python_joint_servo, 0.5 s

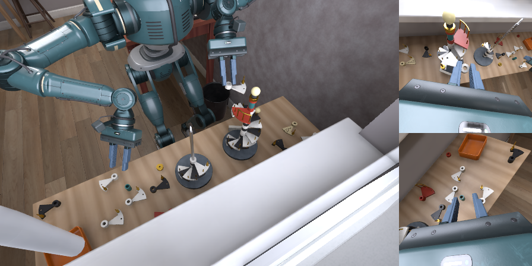R joints 100 67 -115 124 -139 88 112, 463 -380 102, 48 -51 -71, -73 -68 -2, 32. L joints 121 32 -105 123 -112 61 78, 467 23 253, 65 -30 -70, -41 -91 0, 18. Torso joints 301. Base. Camera 833 -307 677, -49 29 -82, 53 85 -1
right.servo_j([1.745, 1.161, -2.009, 2.162, -2.418, 1.540, 1.949])
right.gripper.move(0.032)
left.servo_j([2.114, 0.559, -1.841, 2.146, -1.958, 1.057, 1.354])
left.gripper.move(0.018)
torso.move(0.301)
base.move(0.000, 0.000, 0.000)

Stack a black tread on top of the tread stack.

right.servo_j([1.714, 1.350, -2.047, 2.005, -2.442, 1.500, 1.971])
left.servo_j([2.100, 0.212, -1.756, 1.746, -1.808, 1.044, 1.227])
left.gripper.move(0.000)
torso.move(0.302)
